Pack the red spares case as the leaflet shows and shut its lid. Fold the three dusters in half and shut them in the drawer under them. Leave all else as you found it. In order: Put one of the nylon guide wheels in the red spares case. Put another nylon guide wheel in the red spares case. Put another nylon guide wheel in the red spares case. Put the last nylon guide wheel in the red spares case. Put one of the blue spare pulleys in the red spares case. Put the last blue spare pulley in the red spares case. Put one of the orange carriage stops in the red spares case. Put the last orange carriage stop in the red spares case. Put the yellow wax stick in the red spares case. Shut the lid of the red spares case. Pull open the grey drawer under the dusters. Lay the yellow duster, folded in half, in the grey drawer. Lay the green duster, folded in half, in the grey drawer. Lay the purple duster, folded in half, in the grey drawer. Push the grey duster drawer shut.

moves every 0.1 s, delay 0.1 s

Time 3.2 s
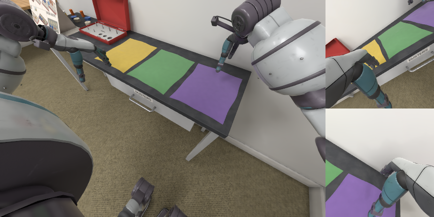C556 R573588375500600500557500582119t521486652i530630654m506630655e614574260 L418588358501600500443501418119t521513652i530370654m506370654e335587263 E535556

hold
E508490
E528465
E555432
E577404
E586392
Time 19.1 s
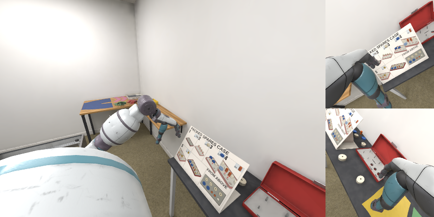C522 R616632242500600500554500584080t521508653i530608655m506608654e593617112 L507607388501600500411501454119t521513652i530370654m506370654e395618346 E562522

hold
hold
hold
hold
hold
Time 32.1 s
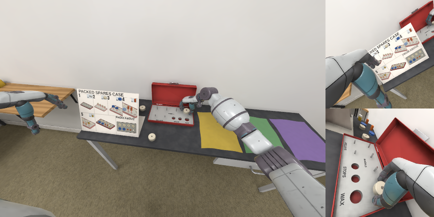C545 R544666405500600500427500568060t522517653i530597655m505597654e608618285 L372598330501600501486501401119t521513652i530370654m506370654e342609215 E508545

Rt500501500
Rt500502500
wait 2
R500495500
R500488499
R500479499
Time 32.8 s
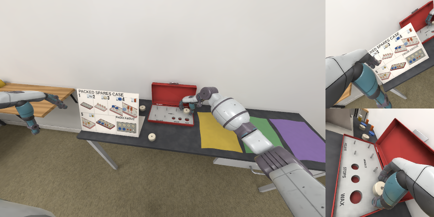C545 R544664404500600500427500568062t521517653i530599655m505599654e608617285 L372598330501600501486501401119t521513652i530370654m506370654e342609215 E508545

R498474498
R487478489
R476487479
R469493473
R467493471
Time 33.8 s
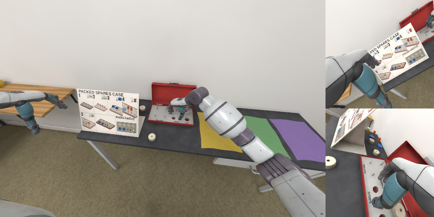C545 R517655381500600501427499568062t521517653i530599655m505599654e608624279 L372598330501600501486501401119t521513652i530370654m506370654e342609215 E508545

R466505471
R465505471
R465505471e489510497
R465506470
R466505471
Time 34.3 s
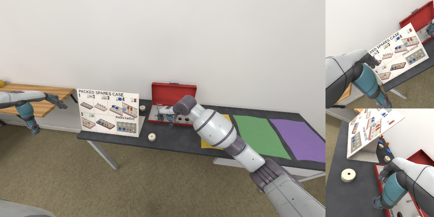C545 R498657365500600500427500568062t521517653i530599655m505599654e602630276 L372598330501600501486501401119t521513652i530370654m506370654e342609215 E508545

R465505471
R466505471
R470505474
R475504479
R481503484
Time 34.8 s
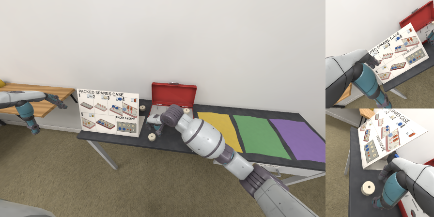C545 R482660351500600500427500568062t521517653i530599655m505599654e594637274 L372598330501600501486501401119t521513652i530370654m506370654e342609215 E508545

R486502489
R493501494
hold
hold
hold
R500504500
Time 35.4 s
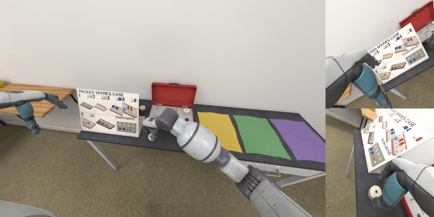C545 R478660348500600500427500568062t521517653i530599655m505599654e591638273 L372598330501600501486501401119t521513652i530370654m506370654e342609215 E508545

R500508500
R501512500500500499500
R501515500
R501516500
R501516500
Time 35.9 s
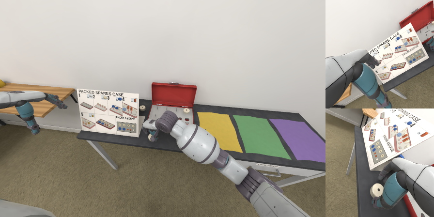C545 R478667348501600500427500568062t521517653i530599655m505599654e591640271 L372598330501600501486501401119t521513652i530370654m506370654e342609215 E508545

R501513500500500500500
R500510500
hold
R500501500
hold
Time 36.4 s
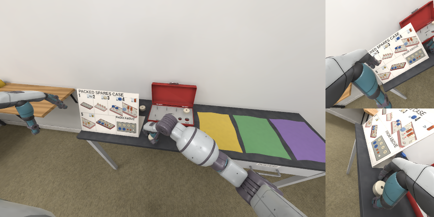C545 R479671348501600500427500568062t521517653i530599655m505599654e591641270 L372598330501600501486501401119t521513652i530370654m506370654e342609215 E508545

hold
Rt500502500i500498500m500498500
Rt500505500i500495500m500495500
Rt500509500i500492500m500491500
Rt500511500i500490500m500490500
Rt500501500i500498500m500499500
Rt500507499i500495499m501499499
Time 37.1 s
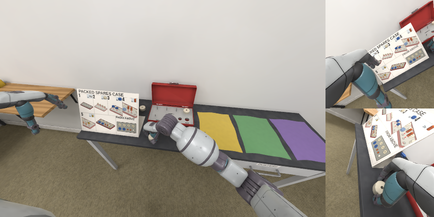C545 R479671348501600500427500568045t521525653i530590655m505590655e591641269 L372598330501600501486501401119t521513652i530370654m506370654e342609215 E508545

Rt501515497i500491498m501496498
Rt502524495i500485497m500491498
Rt502521495i500485497
Rt502521495i500484497m500491498
Rt502522495
hold
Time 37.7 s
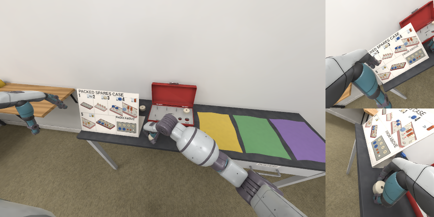C545 R479671348501600500427500568041t521528653i530588654m505589654e591641269 L372598330501600501486501401119t521513652i530370654m506370654e342609215 E508545

hold
R501495500
R502489501
R503481502
R504477502
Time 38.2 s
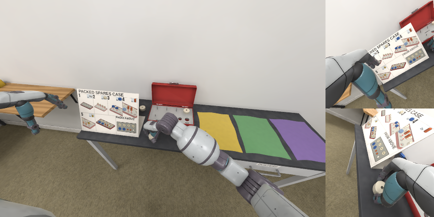C545 R479667348500600500427500568041t521528653i531588655m506589654e592640271 L372598330501600501486501401119t521513652i530370654m506370654e342609215 E508545

R507475506
R511477510
R517484517500500501500
R521492523
R523496527
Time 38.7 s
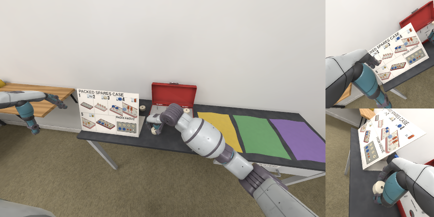C545 R486657355500600500427500568041t521528653i531588655m506589654e596635275 L372598330501600501486501401119t521513652i530370654m506370654e342609215 E508545

R524497528e511486509
R524498528
R524498528500500500500
R524498527
R525497528
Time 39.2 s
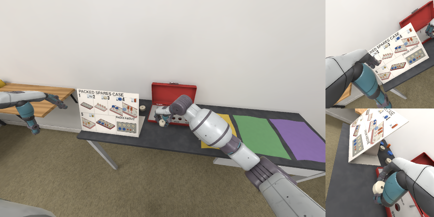C545 R499656370500600500427500568041t521528653i531588655m506589654e601628279 L372598330501600501486501401119t521513652i530370654m506370654e342609215 E508545

R524498527
R524498527
R524497528
R524498528
R522498528
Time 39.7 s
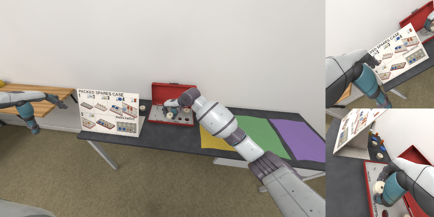C545 R512655385500600500427500568041t521528653i531588655m506589654e603623284 L372598330501600501486501401119t521513652i530370654m506370654e342609215 E508545

R521499528
R518501531
R516503532t503522494i499485496
R513504528
R511502524
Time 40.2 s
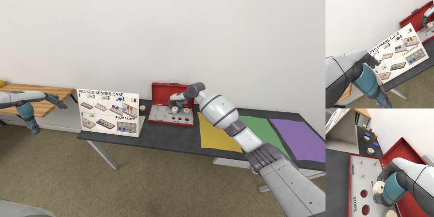C545 R522656401500600499427500568041t521528653i530588654m506589654e600618290 L372598330501600501486501401119t521513652i530370654m506370654e342609215 E508545

R508502518
R506501513
R503500506
R501500502
hold
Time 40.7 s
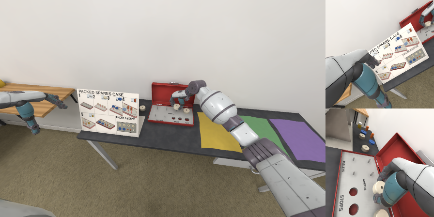C545 R524656407500600500427500568041t522527653i530588654m506589654e598616293 L372598330501600501486501401119t521513652i530370654m506370654e342609215 E508545

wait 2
R500502500
R500505500
R500506499
R500505500
R500505500
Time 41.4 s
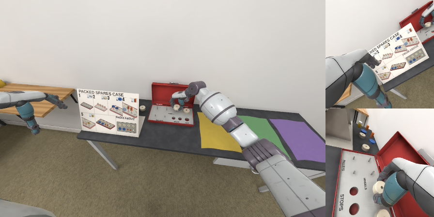C545 R525658407500600500427500568041t522527653i530588654m506589654e598617293 L372598330501600501486501401119t521513652i530370654m506370654e342609215 E508545

R500506500
R500506500
R500506500
R500506500
R500505500
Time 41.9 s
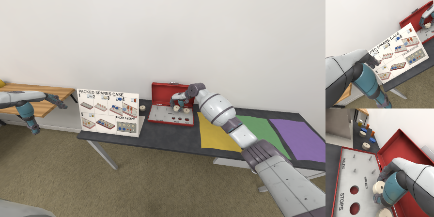C545 R525662407500600500427500568041t522527653i530588654m506589654e597618292 L372598330501600501486501401119t521513652i530370654m506370654e342609215 E508545

R500505500
R500506499
R500506499
R500505500
R500506500
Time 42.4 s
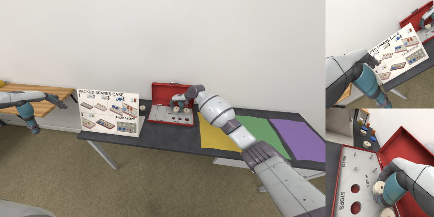C545 R525665407500600500427500568041t522527653i530588654m506589654e597619291 L372598330501600501486501401119t521513652i530370654m506370654e342609215 E508545

R500506500
R500505499
R500504499
hold
R500503500
hold
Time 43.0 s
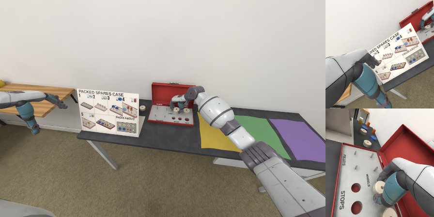C545 R524666408500600500427500568041t521527653i530587654m506589654e596620291 L372598330501600501486501401119t521513652i530370654m506370654e342609215 E508545

hold
R500500500
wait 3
Rt503519496i499488497m501494498
Rt501508499i500495499m500497499
Rt500499500i501500500m499500500
Ri500501500m500501500
R500501500
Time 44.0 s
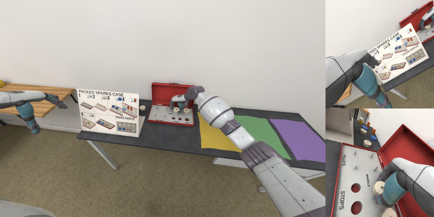C545 R524666407500600500427500568045t521525653i530589654m506590654e596620291 L372598330501600501486501401119t521513652i530370654m506370654e342609215 E508545

Rt500500499i500501500m500501500
Rt500498500i500502500m500502500
Rt500494500i500507500m500507500
Rt500491500i500509500m500509500
Rt500493500m500506500
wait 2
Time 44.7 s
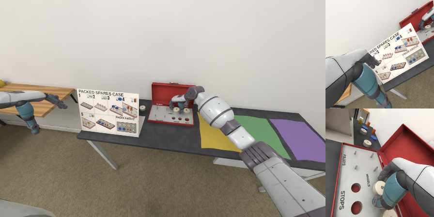C545 R524666407500600500427500568062t521516653i530599654m505599654e596620291 L372598330501600501486501401119t521513652i530370654m506370654e342609215 E508545

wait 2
R500496500
R500491499
R501483499
R499478500
R490478500500499500500
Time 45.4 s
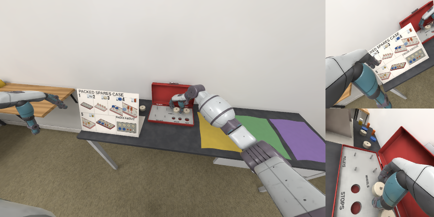C545 R525661407500600500427500568063t521516653i530599654m505599654e598618292 L372598330501600501486501401119t521513652i530370654m506370654e342609215 E508545

R479483498500497500500
R470489497500496500500
R465494496499496500500
R463497496499496500500
R464497496500496500500
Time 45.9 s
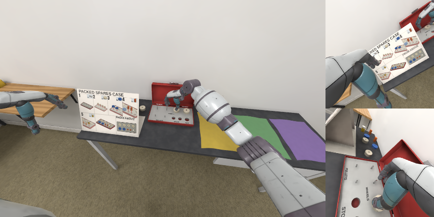C545 R511655405500600500423500564063t521516653i530599654m505599654e590617297 L372598330501600501486501401119t521513652i530370654m506370654e342609215 E508545

R468497497500496500500
R473498497500497500500
R479498498500498500500
R485499498500498500500
R492499499
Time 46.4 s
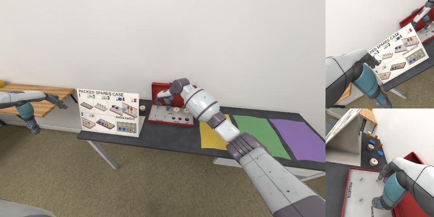C545 R496653404500600499420500559063t521516653i530599654m505599654e583617300 L372598330501600501486501401119t521513652i530370654m506370654e342609215 E508545

hold
hold
hold
hold
R501500500
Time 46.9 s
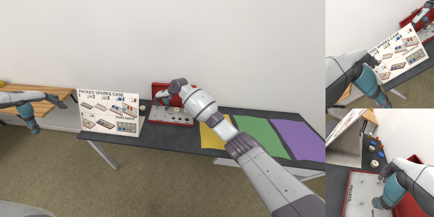C545 R495653404500600500419500559063t521516653i530599654m505599654e582617300 L372598330501600501486501401119t521513652i530370654m506370654e342609215 E508545

R502500499 B500500501
R504500499500501500500 B501500502
R505500499 B501500504
R506500499500501500500 B502499505
R507500498500501500500 B502499506
R509500498500501500500 B502499507
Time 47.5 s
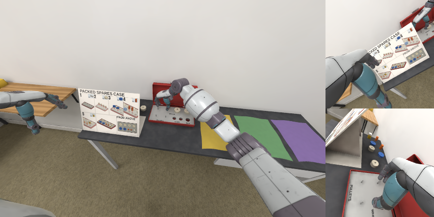C545 R498653403500600500420500560063t521516653i530599654m505599654e585617299 L372598330501600501486501401119t521513652i530370654m506370654e342609214 E508545

R511501497500502500500 B502500508
R512500496500502500500 B503500510
R513500496500502500500 B503499511
R514500496500502500500e513499494 B504499512
R517501495500503500500e515499493 B504499512
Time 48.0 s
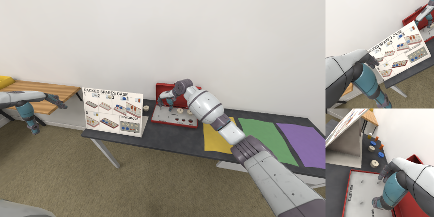C545 R504653402500600500422500563063t521516653i530599654m505599654e590618296 L372598330501600501486501401119t521513652i530370654m506370654e342609214 E508545

R518500495500503500500 B504499514
R518501494500503500500 B505498515
R519499494500503500500 B505498516
R520499493499503500500 B505499517
R522501492499504500500 B505499518
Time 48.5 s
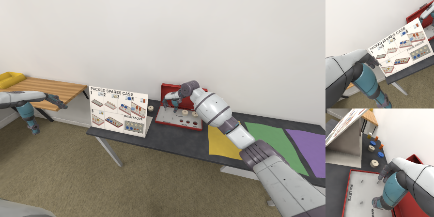C545 R514653399500600500426500567063t521516653i530599654m505599654e598619292 L372598330501600501486501401119t521513652i530370654m506370654e342609214 E508545

R522500491500504500500 B506499518
R523500491500504500500 B506498519
R525500491500504500500 B506498520
R526501489500504500500 B507498521
R526501488500504500500 B507498522
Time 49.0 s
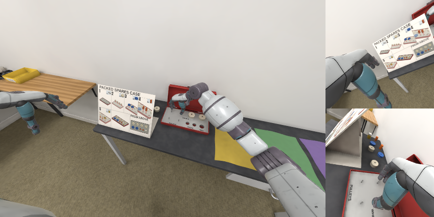C545 R526653394500600500431500572063t521516653i530599654m505599654e608621284 L372598330501600501486501401119t521513652i530370654m506370654e342609214 E508545

R525500488499504500500 B507498522
R526500487499505500500 B507499522
R527500487500505500500 B507499523
R527500485500504500500 B507498524
R527500484500504500500 B507498524
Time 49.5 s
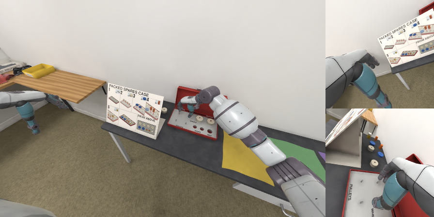C545 R541654386500600500437500578063t521516653i530599654m505599654e618621273 L372599330501600501486501401119t521513652i530370654m506370654e342610214 E508545

R528500484500505500500 B508498524
R527501483499505500500 B508498525
R527500484499505500500 B508498525
R527500483499505500500 B508498525
R527500481500505500500 B508498525
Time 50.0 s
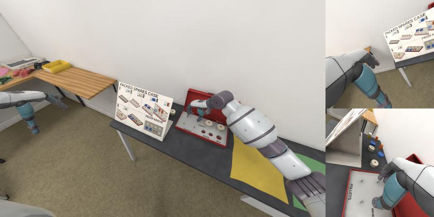C545 R555653377500600500445500583063t521516653i530599654m505599654e629619261 L372598330501600501486501401119t521513652i530370654m506370654e342609214 E508545

R526500480500505500500 B508498526
R526501480499505500500e521491476 B507498526
R526500481499505500500 B507498525
R525500480500505500500 B508498524
R524500479500505500500 B508498525
